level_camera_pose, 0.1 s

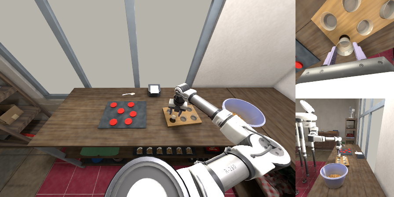R 197 585 425, 1 100 0, 96 0 -28, 50. Base. Head -1 45. Camera 1455, 0 71 70, 100 0 0
R549646356501600500596500472050 B500500500 E500500

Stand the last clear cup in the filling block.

R549647356501600500596500472045
